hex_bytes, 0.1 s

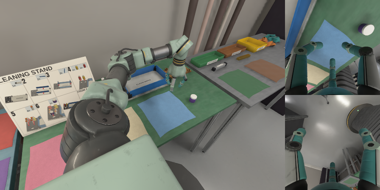R 463 277 -443, 0 100 0, -47 0 88, 142, tips 0 -82 147, 71 41 147, -71 41 147. L 179 500 574, 0 100 -1, 99 0 11, 58, tips 0 37 147, 32 -19 147, -32 -18 147. Base. Head 62 45. Camera 617, 0 71 71, 100 0 0

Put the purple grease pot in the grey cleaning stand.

8008008008008008000008008008008008008008008008007D68EA83780680783997B800800800800800800800800800800800800800800
